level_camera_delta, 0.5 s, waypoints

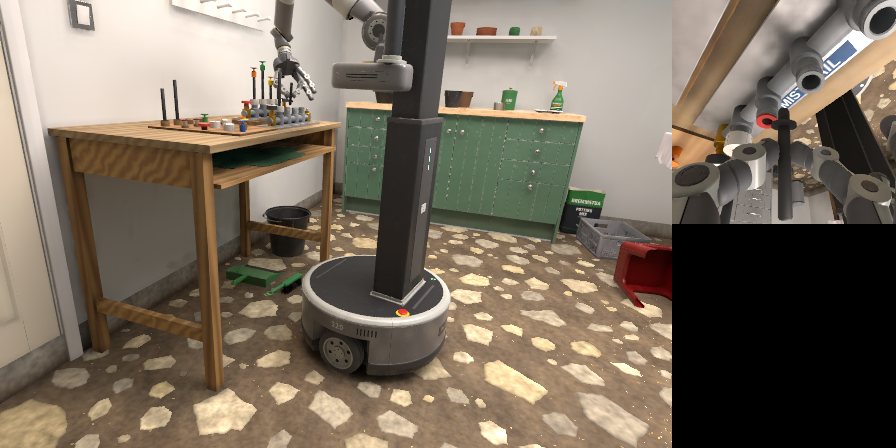R -194 25 1800, 20 87 -46, 95 -5 30, 5, tips 0 -15 175, 30 95 176, 0 13 176, -30 95 176. Base. Camera 999, 1 32 95, 100 -5 0

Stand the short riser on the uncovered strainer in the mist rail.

R493495486465560498495t500520491i500500500m500469484r500500500 B500500500
